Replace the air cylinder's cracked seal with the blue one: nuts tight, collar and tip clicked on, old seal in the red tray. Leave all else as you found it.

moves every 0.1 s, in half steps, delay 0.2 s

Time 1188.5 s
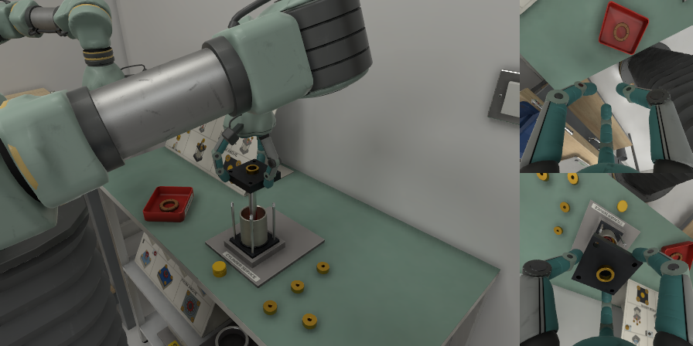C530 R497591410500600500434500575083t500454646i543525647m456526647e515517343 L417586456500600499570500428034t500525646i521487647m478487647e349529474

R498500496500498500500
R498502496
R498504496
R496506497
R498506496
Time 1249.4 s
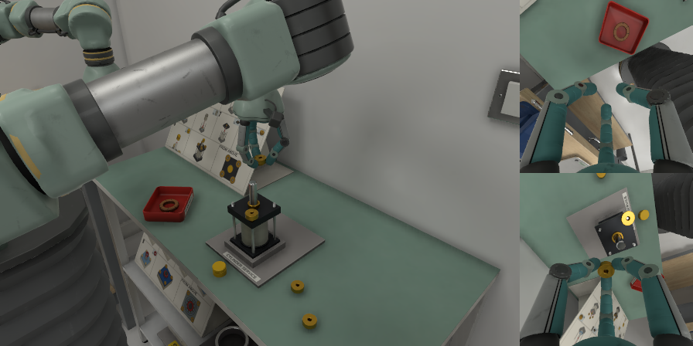C530 R499588419500600500402500519020t500481646i515509646m484509646e510516351 L417586456500600499570500428034t500525646i521487647m478487647e349528474

R496540500
R499542498
R500538496
R500536496
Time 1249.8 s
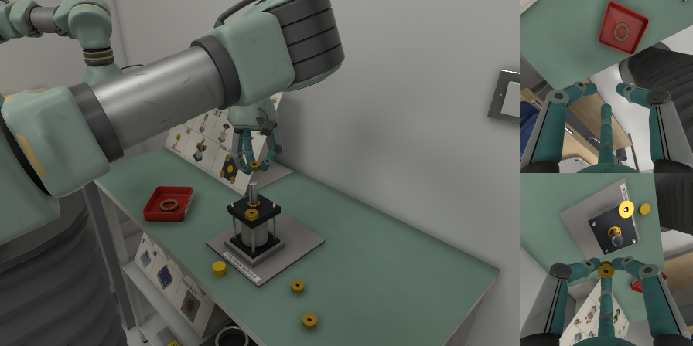C530 R498595420500600500402500520020t500481646i515509646m484509646e510521352 L417586456500600499570500428034t500525646i521487647m478487647e349528474

R500530496502502499500
R500526496
R498518496
R498510496
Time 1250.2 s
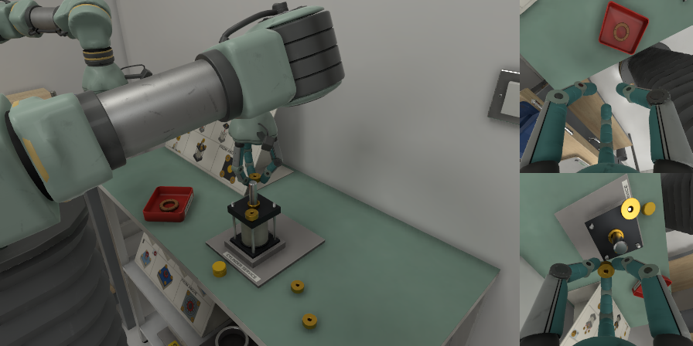C530 R498602420500600500402500520020t500481646i515509646m484509646e511525353 L417586456500600499570500428034t500525646i521487647m478487647e349528474

R499504498
hold
hold
R500498496i487492493m512492493
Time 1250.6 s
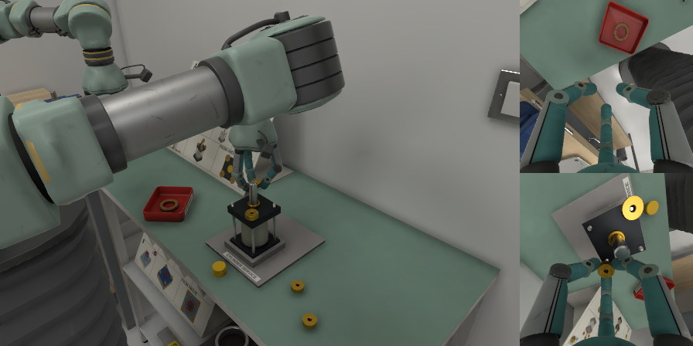C530 R498604421501600500402500520020t500481646i515509646m484509646e511526353 L417586456500600499570500428034t500525646i521487647m478487647e349528474

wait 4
R500498496
hold
hold
R500498496
R499498494
R499500494
R499502494
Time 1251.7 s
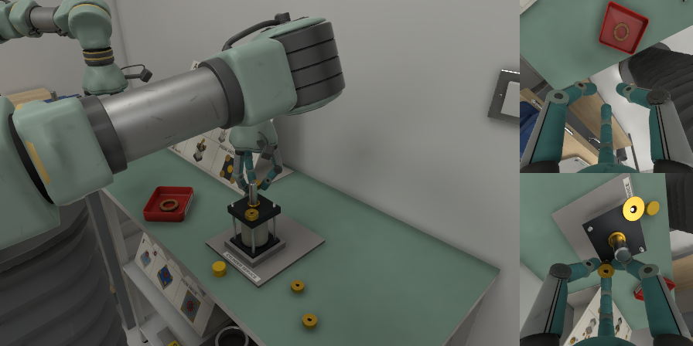C530 R498604420501600500402500520020t500481646i516509646m484509646e511526353 L417586456500600499570500428034t500525646i521487647m478487647e349528474

R499504494
R500506496
R500508496
R501510497
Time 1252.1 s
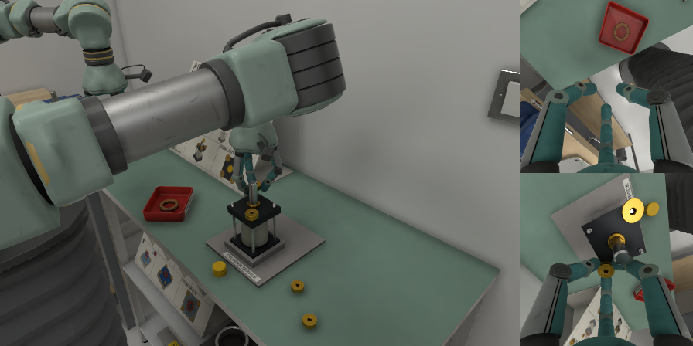C530 R498605420501600500402500520020t500481646i516509646m484509646e512527352 L417586456500600499570500428034t500525646i521487647m478487647e349528474

R499508498
R499510498498502501500
R499508498498512501500
R498508496498522501500
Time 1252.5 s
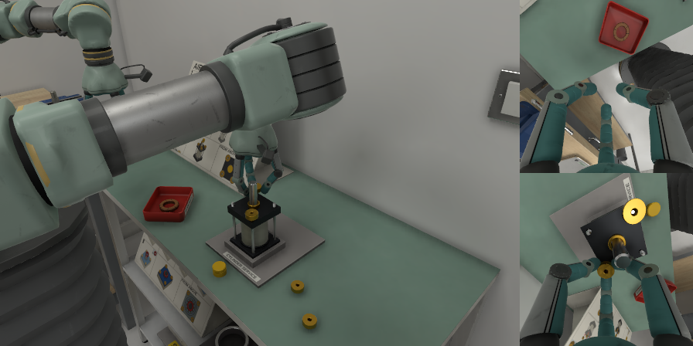C530 R498606420501600501402500520020t500481647i516508646m484509645e512528353 L416586456500600499570500428034t500525646i521487647m478487647e349528474

R498508496500534500500t500511494i486494493m511493495
R500508496500540500500
R500508496500544500500
R498508496500546500500
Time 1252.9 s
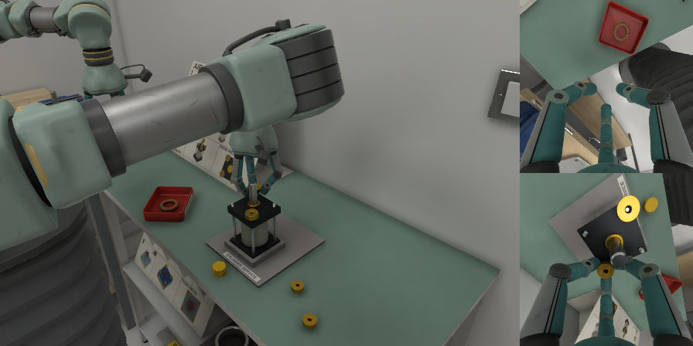C530 R498606420500600500406500534020t500481646i516508646m485508645e512528353 L417586456500600499570500428034t500525646i521487647m478487647e349528474

R499508498500546500500
R498508496498546501500
R500500496500546500500
R500498496500546500500
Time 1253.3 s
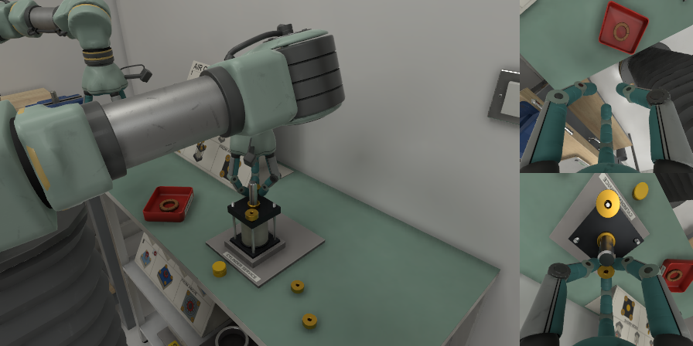C530 R497607420500600500419500558020t500482645i515509646m484509646e512530353 L417586456500600499570500428034t500525646i521487647m478487647e349528474

R500498496500540500500
R500498496500534500500
hold
R500498496500510500500
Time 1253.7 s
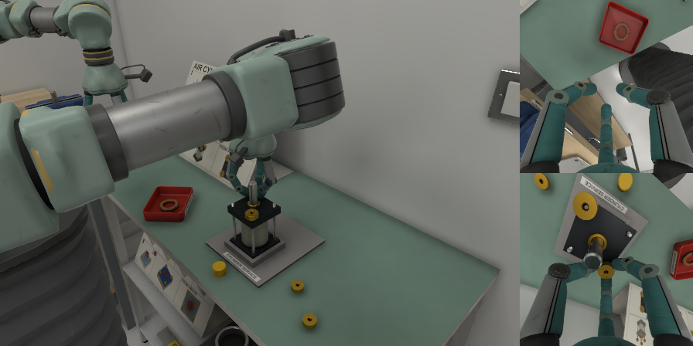C530 R497607420500600500437500578020t500482645i515509646m484509646e512531352 L416586456500600499570500428034t500525646i521487647m478487647e349528474

Rt500510496i487492493m513491493
hold
hold
Rt500505498i493496497m506495497
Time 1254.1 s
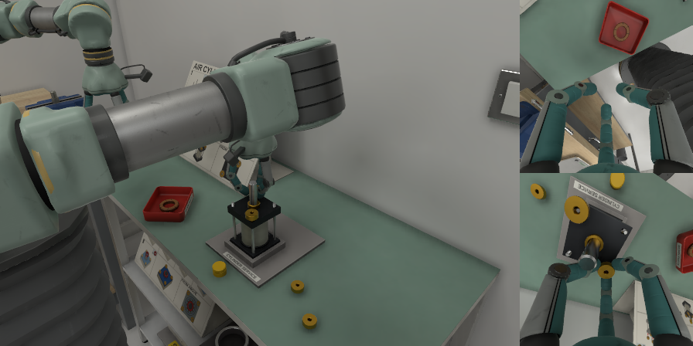C530 R497607420500600500442500582020t500482646i515509646m484509646e512531352 L417586456500600499570500428034t500525646i521487647m478487647e349528474

R500494496t500500499i499500500m501500500
R500480496t500498500i501501500m499501500
R503468496t500497500i502501500m498501500
R503468496
R501480497t500499500
Rt500499500i503501500m499501500
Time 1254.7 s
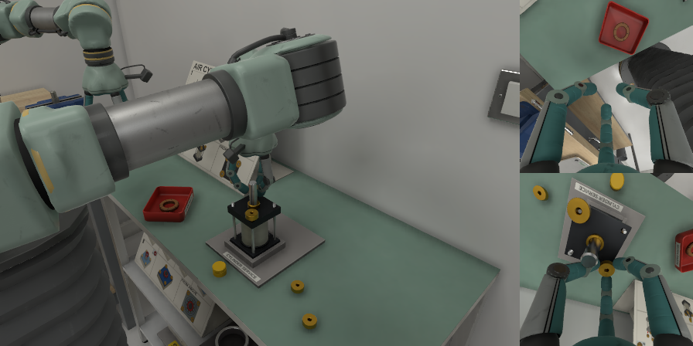C530 R498604420500600500442500582025t500479646i517511647m482511647e512528352 L417586456500600499570500428034t500525646i521487647m478487647e349528474

Rm499501500
Rt500498501
R499498498500494500500t500502501i496498500m504498500
R500498496500464500500t500503501i496498500
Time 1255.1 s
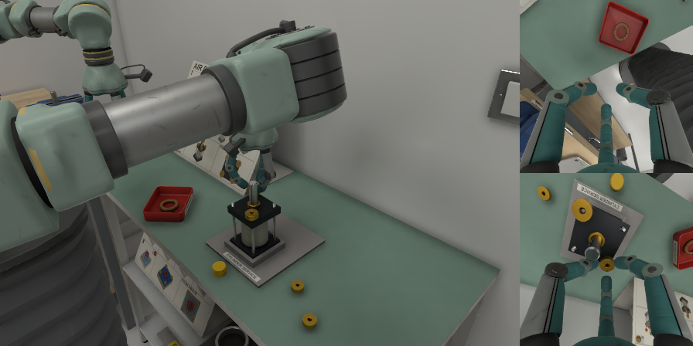C530 R498603420500600500442500582029t500478646i520511646m480511647e512528352 L417586456500600499570500428034t500525646i521487647m478487647e349528474

R500498496500432500500t500505500i496498500m504497500
R498498496500408500500t500505500i496497500m504497500
R499496498500400500500t500503499i497498499m503498499
R499496498500398500500t500510495i487492493m513492493
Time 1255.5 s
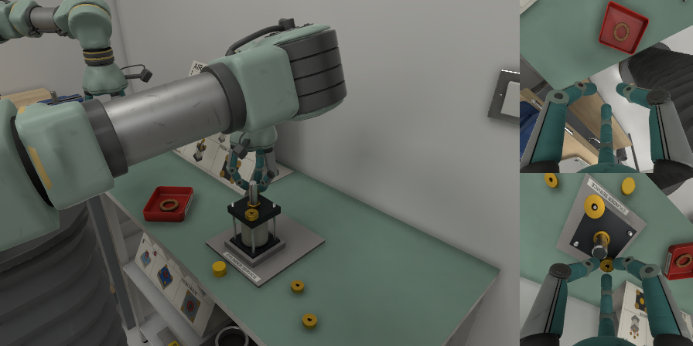C530 R498603420500600500419500558019t500482647i515509647m485509647e512527352 L417586456500600499570500428034t500525646i521487647m478487647e349528474

R501498497501402502500t500504499i495497498m505497498
R500498496503432501500t500511495i486492492m514492492
R500498496502466499500t500496503i505503504m495503504
Rt500502499i496498498m504498498
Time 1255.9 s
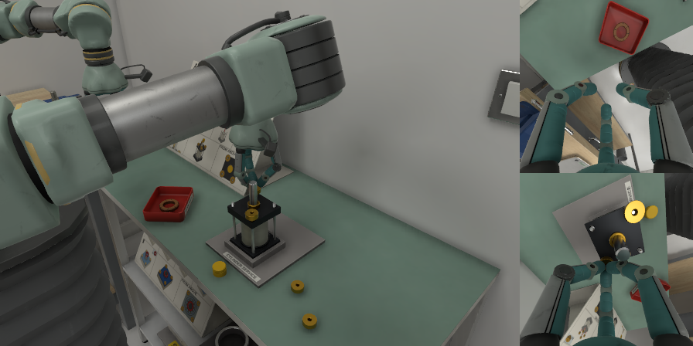C530 R498603420500600500400500505001t500490644i507504643m493503643e511526352 L417586456500600499570500428034t500525646i521487647m478487647e349528474

R499498498500498500500t500495503i506504504m494504504
hold
hold
R500508496t500497501i504503501m496503501
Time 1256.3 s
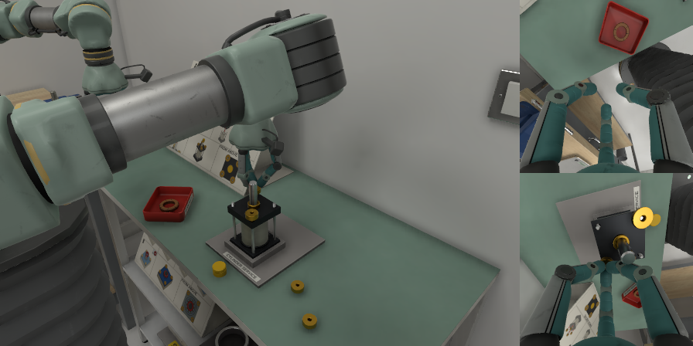C530 R498603420500600500400500500008t500487646i510506646m490505646e511525352 L417586456500600499570500428034t500525646i521487647m478487647e349528474

R500516496500508500500
R500516496500544500500t500498500i502501500
R500510496500584500500
R500510496500614500500m498501501
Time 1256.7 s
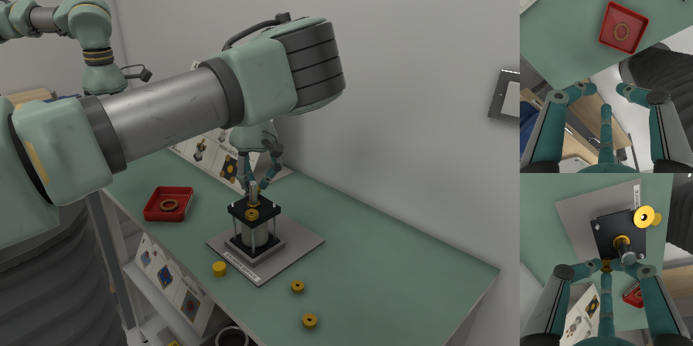C530 R498604420500600500400500508015t500484647i514507646m487508646e511526352 L416586456500600499570500428034t500525646i521487647m478487647e349528474

R502510495498624501500i501502501
R502510495498628501500i501503501m497500501
R502508495497622499500
R500498496497586499500i501504501m496500502
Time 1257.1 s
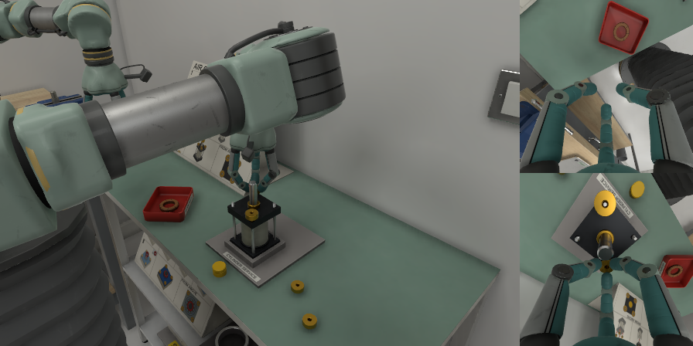C530 R498604420500600501430500571015t500483647i514506646m487509646e512529352 L416586456500600499570500428034t500525646i521487647m478487647e349528474

R500490496499538498500
R501488497500472500500i501503502
R501490497500420500500i500500501
R500494496501386502500i499498500m501500500
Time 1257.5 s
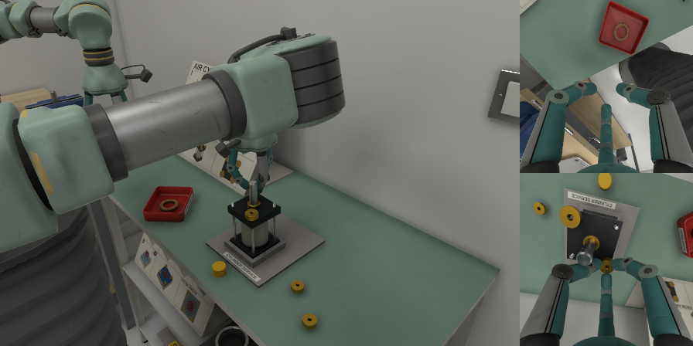C530 R498604420500600500454501589019t500483647i515510647m484508647e512529352 L417586456500600499570500428034t500525646i521487647m478487647e349528474

R498496496501376502500i499498499
R498496496500374500500m502500499
R499498498502380499500
R500508496500416500500
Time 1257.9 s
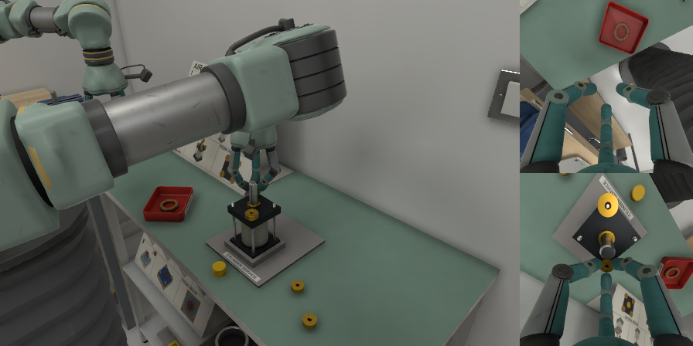C530 R498603420500600500407500536018t500483647i514508647m485509647e512527352 L417586456500600499570500428034t500525646i521487647m478487647e349528474

R500516496500464500500
R500514496500530500500
R500510496500582500500
R502508495500616500500
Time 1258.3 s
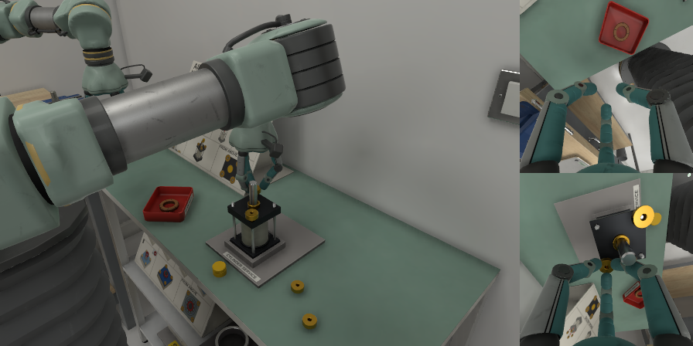C530 R498604420500600500400500507016t500483647i514508647m487508645e511527353 L416586456500600499570500428034t500525646i521487647m478487647e349528474

R502508495498626501500m498500502e500518504
R502508495498630501500e500518504
R500506496498622501500i499501500m497499502e499514503
R500498496497588499500
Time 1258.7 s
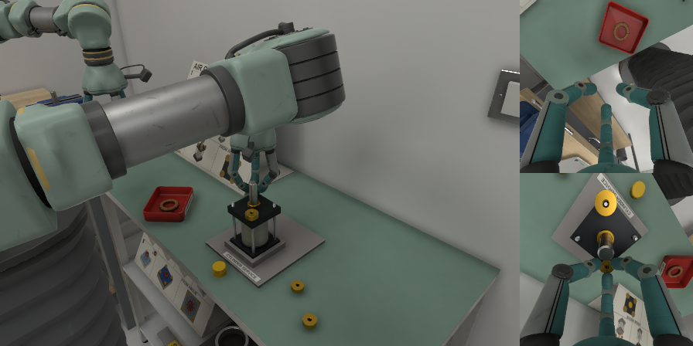C530 R498604420500600500429500571016t500483647i515508647m488509645e512529352 L417586456500600499570500428034t500525646i521487647m478487647e349528474

R502490495499538498500t500501500m496499503
R502488495500472500500i499501500m495499503
R500490496500420500500m498500501
R498494496500388500500m501500499
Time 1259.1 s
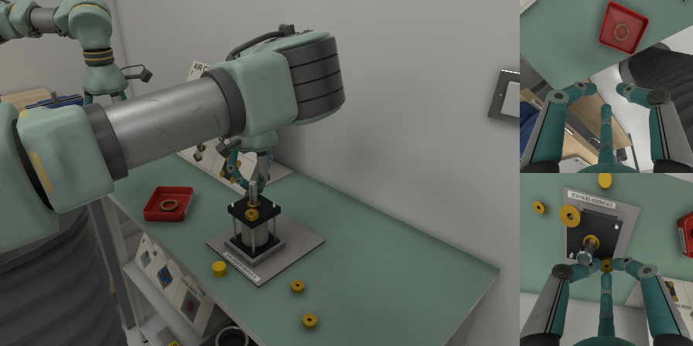C530 R498604420500600500453500588018t500484647i514509647m484508648e512529352 L417586456500600499570500428034t500525646i521487647m478487647e349529474

R498496496500378500500
R498496496500374500500t500499500m502500499
R498498496500380500500
R499508498501416502500
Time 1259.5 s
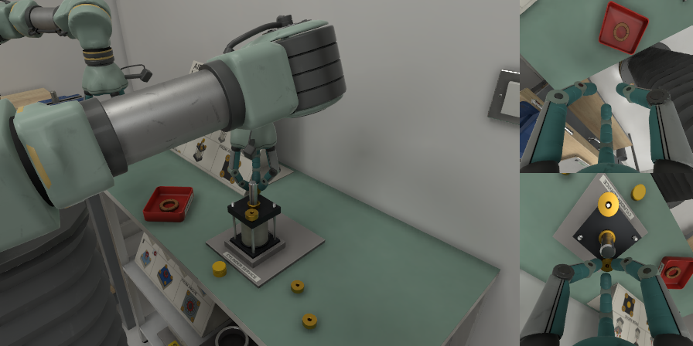C530 R498603420501600500407501537017t500484647i514509647m485508647e511526352 L417586456500600499570500428034t500525646i521487647m478487647e349529474

R501516497500466500500
R500514496500530500500
R500508496500582500500
R502508495500614500500
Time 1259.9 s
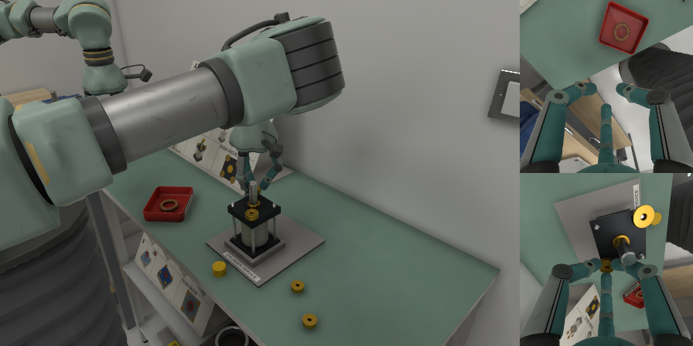C530 R498604420500600500400500507017t500483647i514508647m487508646e511526353 L416586456500600499570500428034t500525646i521487647m478487647e349529474

R502508495500626500500t500501500m498500501
R502508495498630501500
R502506495498622501500
R502496495498586501500i499500500m497499501
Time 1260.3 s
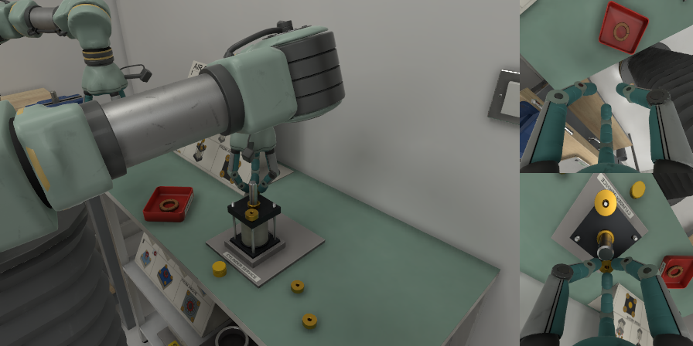C530 R498605420500600501429500571017t500483647i515508647m487509646e512529352 L416586456500600499570500428034t500525646i521487647m478487647e349529474

R500488496499538498500
R500488496500474500500t500501499i499499500m497499501
R500490496500422500500
R500494496500388500500m501500500
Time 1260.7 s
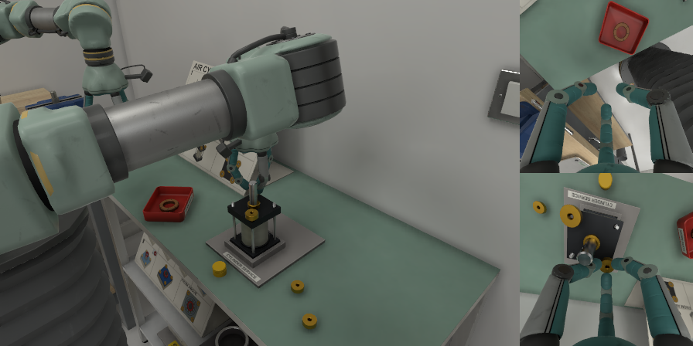C530 R498604420500600500453500589017t500484647i514508647m485508647e512529352 L417586456500600499570500428034t500525646i521487647m478487647e349529474

R498496496500376500500
R499496498500374500500t500499501
R499498498500380500500i500501500
R500508496501416502500
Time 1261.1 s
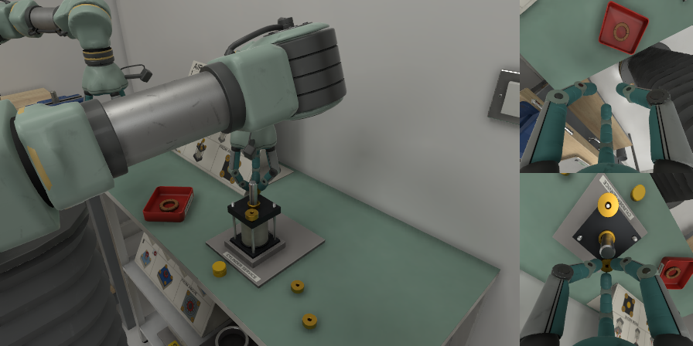C530 R498603420500600500407501536016t500484646i514508647m485508647e511527352 L417586456500600499570500428034t500525646i521487647m478487647e349529474

R500516496501464502500
R500516496500530500500
R500510496499584498500
R500508496499616498500
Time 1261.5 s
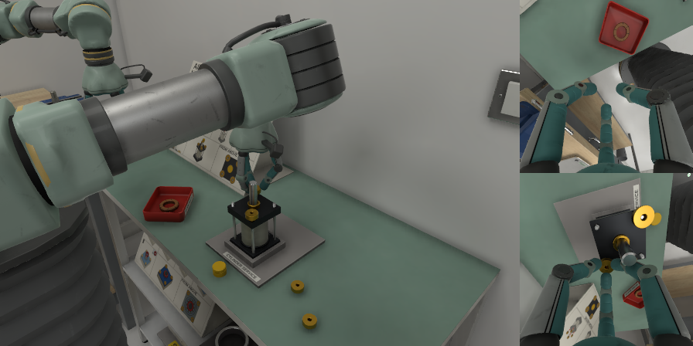C530 R498604420500600500400500507017t500483647i514508647m486508646e511527352 L416586456500600499570500428034t500525646i521487647m478487647e349529474

R500508496500626500500i500501500
R502508495500628500500t500501499m499500501
R502506495498622501500
R500496496498586501500m498500501
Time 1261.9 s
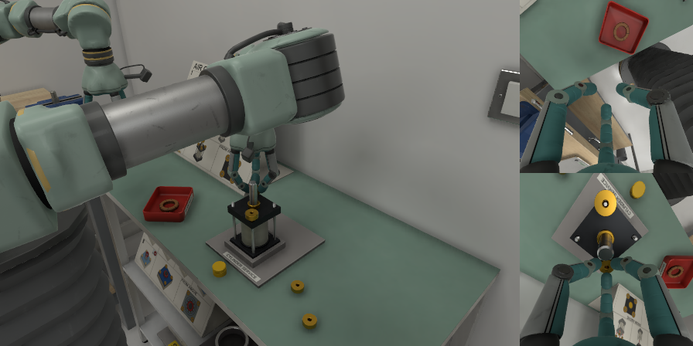C530 R498605420500600501429500571017t500483647i515508646m487508646e512529352 L416586456500600499570500428034t500525646i521487647m478487647e349529474

R500488496498538501500
R500488496500474500500
R500490496500422500500
R500494496502388499500
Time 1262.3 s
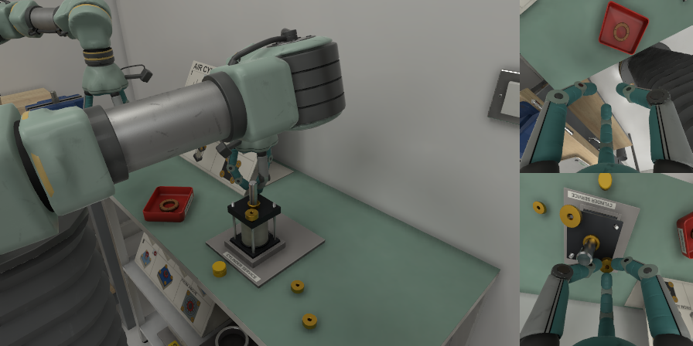C530 R498604420500600500453500589017t500484646i515509646m485508647e512530352 L417586456500600499570500428034t500525646i521487647m478487647e349529474

R498496496502376499500m501500500
R498496496500374500500
R499498498500380500500
R501508497500416500500
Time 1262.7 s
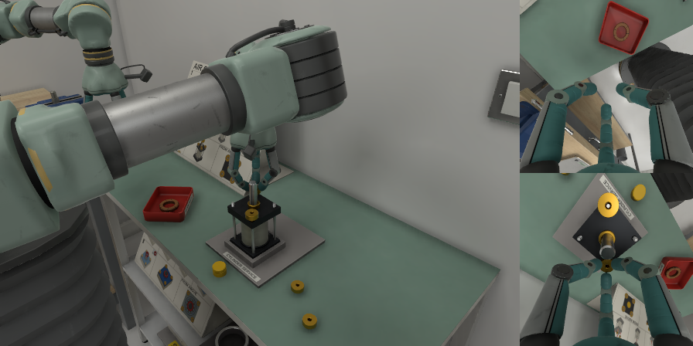C530 R498603420500600500407500536017t500484646i514509646m486508647e512527352 L417586456500600499570500428034t500525646i521487647m478487647e349529474

R501516497500464500500
R498514496500530500500
R500510496500582500500m499500500e500516504
R501508493498616501500e500516504
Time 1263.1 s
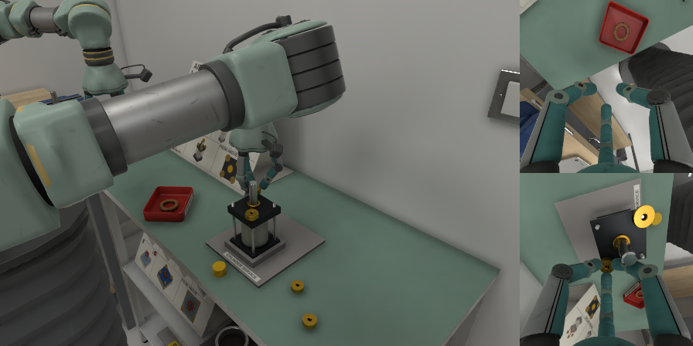C530 R498604420501600500400501507016t500484646i515508646m487508646e511527352 L416586456500600499570500428034t500525646i521487647m478487647e349529474

R502508495498628501500m497500501
R502508495498630501500t500499501m497500502
R502508495500622500500i499500500
R501508493500586500500m496500503
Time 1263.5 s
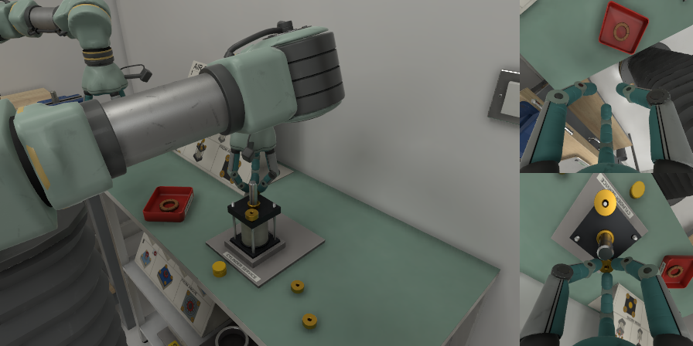C530 R498605420500600500429500571016t500484646i515508646m488508645e512529352 L417586456500600499570500428034t500525646i521487647m478487647e349528474

hold
R502508495498516501500m495500503
hold
Rm494500503
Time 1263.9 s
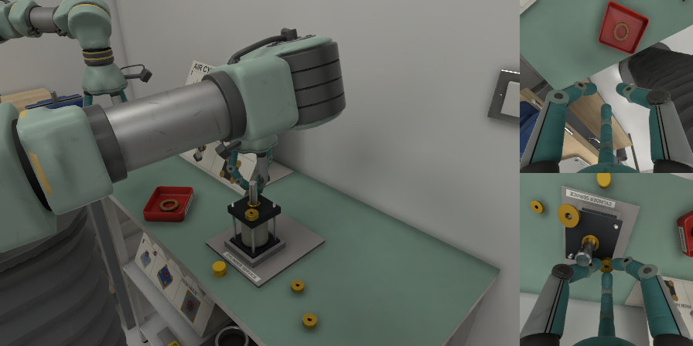C530 R498604420500600501460499592016t500483647i515508647m488508646e512530352 L416586456500600499570500428034t500525646i521487647m478487647e349528474

R501506493
R501498493m493500503
R501490493498496501500
R502488495498460501500i499499500m493500503
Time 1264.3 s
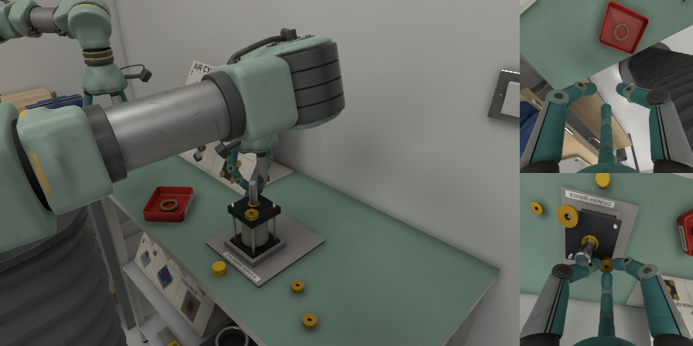C530 R498604420500600501460500592017t500483647i514509647m487508646e512530352 L416586456500600499570500428034t500525646i521487647m478487647e349528474

R501490497500418500500m499500500
R498492496502386499500t500501500m503500499
R498496496502376499500i501500500m504500498
R498496496500374500500
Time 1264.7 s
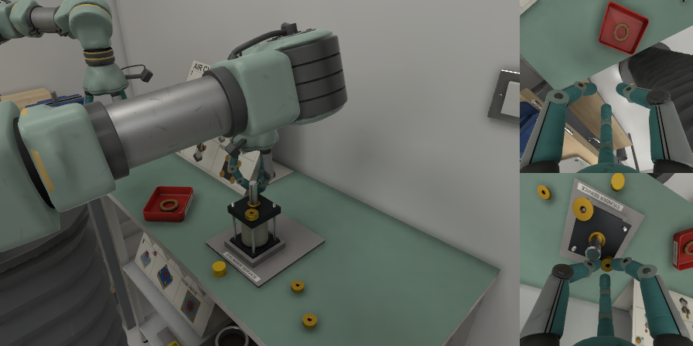C530 R498603420500600500428500569019t500483647i514508647m482508648e512528352 L417586456500600499570500428034t500525646i521487647m478487647e349528474

R499500498500380500500m502500499
R499508498500416500500
R499516498500464500500
R500514496500530500500
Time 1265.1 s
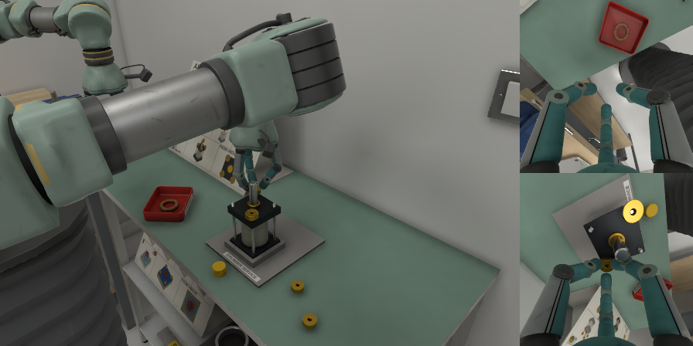C530 R498604420500600500400500506017t500484647i515508647m485508647e511526352 L417586456500600499570500428034t500525646i521487647m478487647e349528474

R500508496500582500500
R500506496500616500500i499501500
R500506496500626500500t500499499
R500506496500630500500
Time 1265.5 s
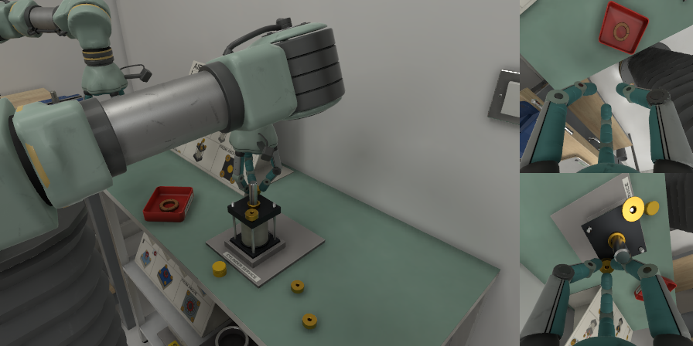C530 R498605420500600500408500539017t500484647i515507646m486509646e512528352 L416586456500600499570500428034t500525646i521487647m478487647e349528474

R500504496498622501500
R500496496498586501500
R500486496500538500500t500503499i494499498m504497498
R500486496500472500500t500505498i493497497m506496497
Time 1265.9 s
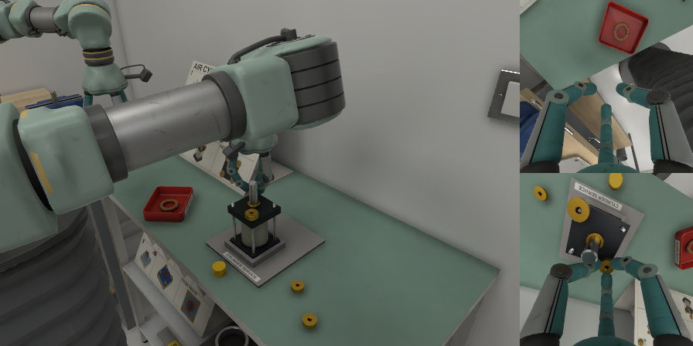C530 R498605420500600500455500589017t500483646i515507646m486509646e512531352 L417586456500600499570500428034t500525646i521487647m478487647e349528474

R500490496500420500500m506496497
R500494496500388500500t500498502i503501502m497502502
R501496497502378499500t500497502
R501496497502374499500i505503502
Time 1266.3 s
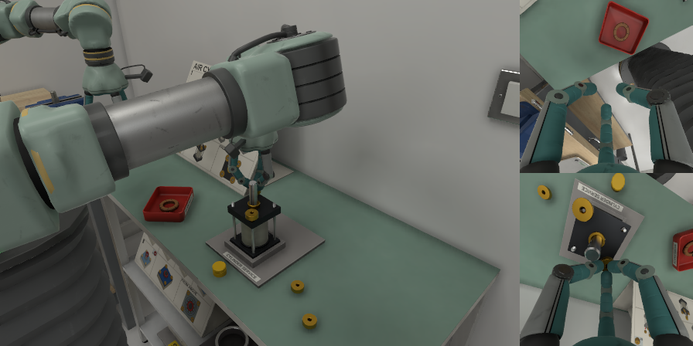C530 R498603420500600500427500569007t500486645i510505644m491506644e512528352 L417586456500600499570500428034t500525646i521487647m478487647e349528474

R498498496500380500500
R498508496500416500500m499500500
R498516496500464500500
R499516498500530500500
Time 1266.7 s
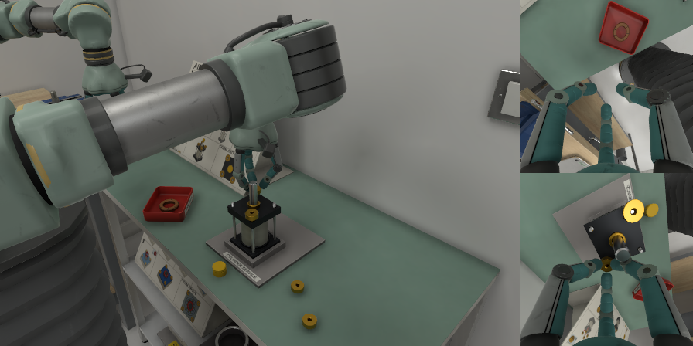C530 R498604420501600500400501506016t500484646i514508646m486508647e512526352 L417586456500600499570500428034t500525646i521487647m478487647e349528474

R500510496500582500500
R502508495498616501500e499514503
R502508495498626501500m497500502e500514500
R502508495498630501500e501520502
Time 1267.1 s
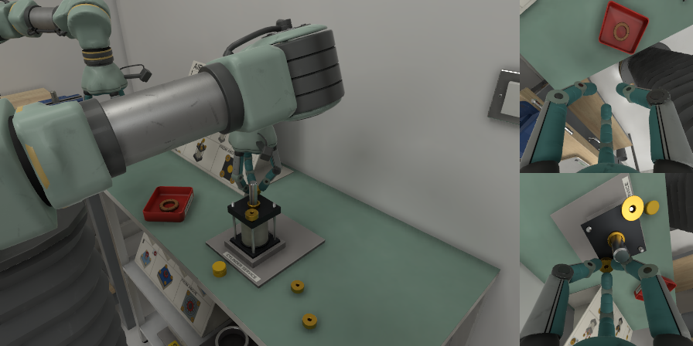C530 R498605420500600501408500539016t500484647i515508646m488508645e512528352 L416586456500600499570500428034t500525646i521487647m478487647e349528474

R501506493498622501500t500499500m496500502
R501498493498588501500i499500500
R502490495500538500500m495500503
R500488496500474500500
